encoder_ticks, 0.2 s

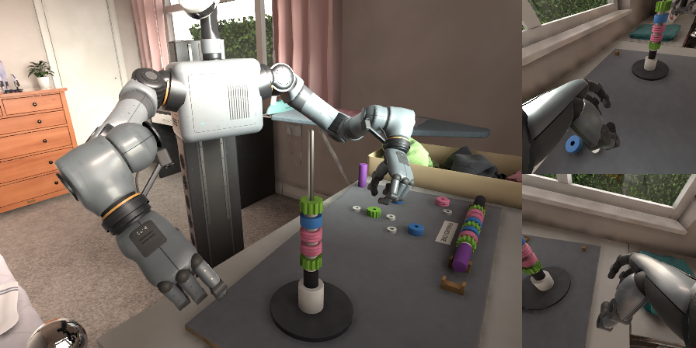R joints 54 39 -18 58 69 -74 7, 738 -278 172, -16 39 -91, 98 18 -9, 30, tips 17 14 108, 27 78 109, 6 44 74, -13 40 67. L joints 17 47 -11 109 66 -72 23, 572 229 120, -18 -40 -90, -97 25 9, 17, tips 18 -23 107, 26 -69 109, 6 -44 75, -13 -40 67. Torso joints 610. Base. Camera 1146 -368 489, -85 40 -34, 44 89 -5
2658,2496,1840,2712,2829,1211,2125,30,17,14,108,27,78,109,6,44,74,-13,40,67,2238,2587,1924,3289,2798,1228,2313,17,18,-23,107,26,-69,109,6,-44,75,-13,-40,67,610,0,0,2048

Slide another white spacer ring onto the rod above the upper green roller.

2658,2496,1840,2713,2828,1211,2126,30,17,14,108,26,78,109,6,44,74,-13,40,67,2160,2618,1980,3295,2852,1237,2230,17,18,-23,107,26,-69,109,6,-44,75,-13,-40,67,610,0,0,2048
